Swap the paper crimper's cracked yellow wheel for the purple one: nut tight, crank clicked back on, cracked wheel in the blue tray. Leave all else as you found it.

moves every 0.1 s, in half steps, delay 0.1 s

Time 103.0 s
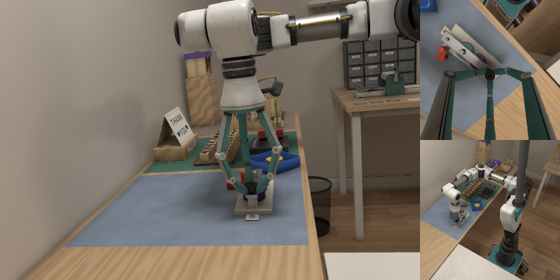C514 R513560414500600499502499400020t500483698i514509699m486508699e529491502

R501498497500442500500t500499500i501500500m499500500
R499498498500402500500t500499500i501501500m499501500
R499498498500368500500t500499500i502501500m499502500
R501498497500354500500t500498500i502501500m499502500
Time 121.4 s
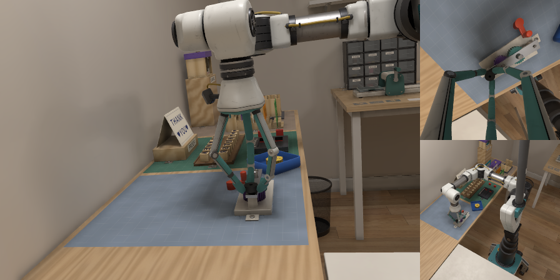C514 R512560415501600500596498527021t500483698i515504699m488514699e529491501

Rt500498500i501502500m497500500
R501494497t500497500i501502500m497501500
R501490497t500498500m498501500
R501482497t500501500
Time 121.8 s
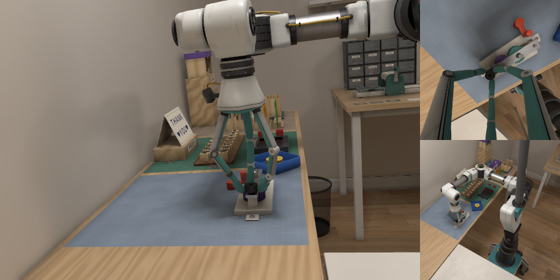C514 R512560414501600500596499527027t500480698i518505699m485514699e529491501

R501472502501502502500t500501500
R501464508501508502500
R495466529501516502500t500499500i502502500m498499500
R487476557500524500500t500498501i502504500m497498500
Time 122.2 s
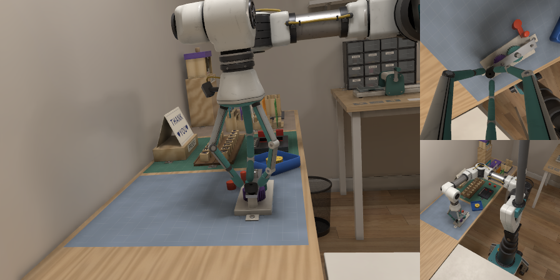C514 R512557415501600500596499526027t500481698i518506699m484515699e529489501

R477490590500532500500t500497501i501504500m497498500
R470498618500540500500i500503500m498498500
R469502628501544502500
R471502626501542502500
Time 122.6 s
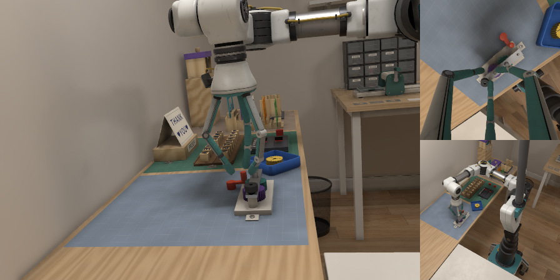C514 R509554426501600500599499511032t500478699i520510699m481512699e532488512

R476510605501538502500
R482520578500532500500
R489528548502524499500
R495530523502516499500
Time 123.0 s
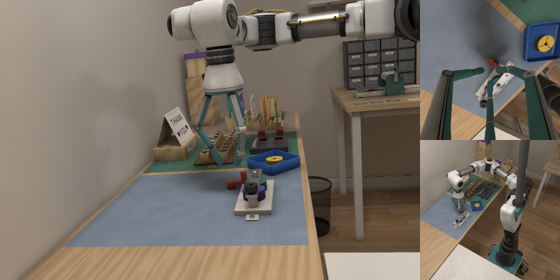C514 R505556445500600499599500489032t500478699i520511699m480512699e538489527

R498524507
hold
hold
hold
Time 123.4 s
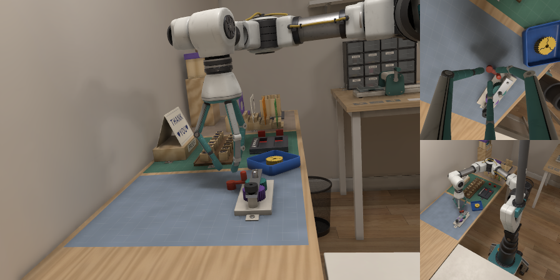C514 R504560448500600500598500482032t500478699i520511699m480512699e540491529

hold
R501512497
R499526496
R499544498
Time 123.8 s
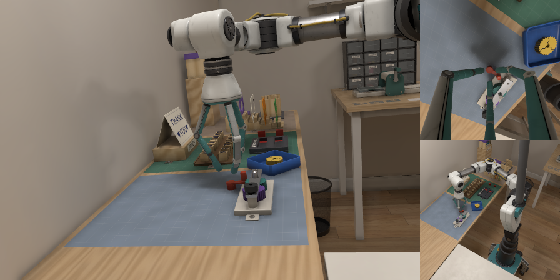C514 R504561448500600500598500482032t500478699i520511699m480512699e540491529

R497552499t500502500i498499500m501499500
R499548498t500505500i496498500m503498500
R499536498
R501520497t500505500i496498500m503498500
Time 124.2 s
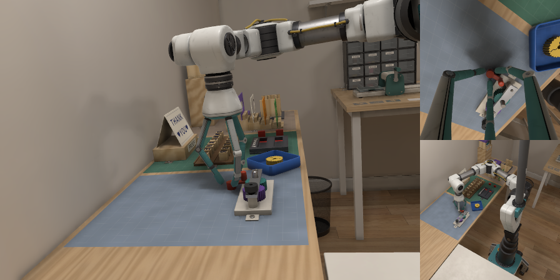C514 R503569448500600500598500482026t500481699i517509699m482510699e540495528

Rt500505500i496498500m503498500
Rt500505500m503498500
Rt500505500i496498500m503498500
Rt500501500i499500500m501500500
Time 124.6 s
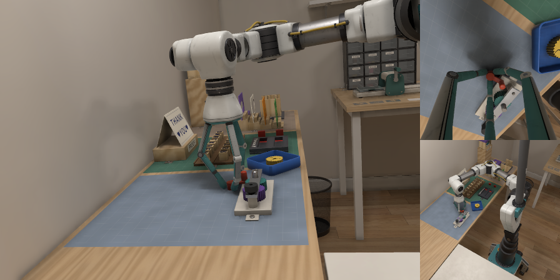C514 R503571448500600500598500482018t500487700i513508699m485509699e540497528

Rt500504498i494497498m506497498
Rt500508497i489493496m511493496
Rt500511496i486492495m514492495
Rm513492495
Ri488493495
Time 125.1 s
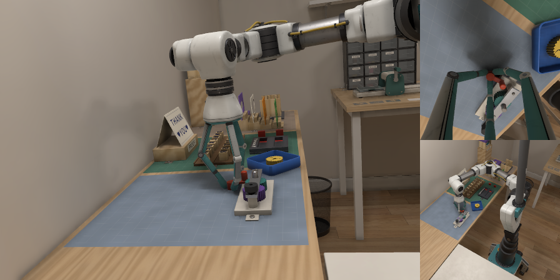C514 R503571448500600500598500482015t500488699i512507699m486508699e540497528

R501492497t500509497
R501480497m513492495
R501460497i488494495
R501440497
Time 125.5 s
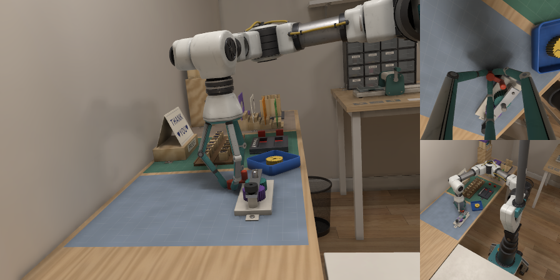C514 R503570448500600500598500482015t500488699i512506699m486508699e540496528

R509426490
R522422478
R539432459
R556448441e484470472
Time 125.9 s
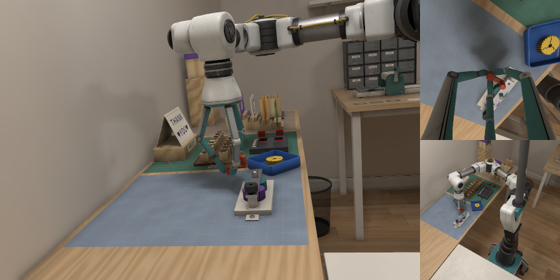C514 R504560447500600500598500482015t500488699i512507699m486508699e539492528

R562468435
R558484440500502500500
R544498456
R526510472
